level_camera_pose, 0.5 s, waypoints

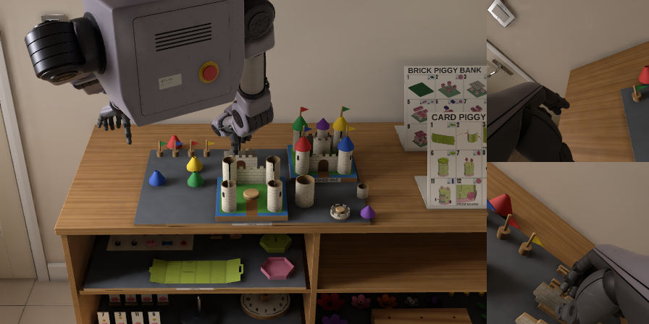R -37 1181 2027, 0 100 0, 0 0 100, 14, tips 15 32 124, 22 61 125, 5 61 125, -11 40 66, -27 38 59. L -400 1067 1946, 0 100 0, 51 0 -86, 96, tips 15 12 123, 26 -105 124, 5 -106 125, -16 -106 122, -40 -102 103. Base. Camera 1251, 0 52 86, 100 1 0
R491795757500600500500500600014t500500500i500500500m500500500r500500500l500500500 L400767737500600500551500414096t500500500i500500500m500500500r500500500l500500500 B500500500

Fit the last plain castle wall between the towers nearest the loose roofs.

R491797757500600500500500600006t500504500i500496500m500495500
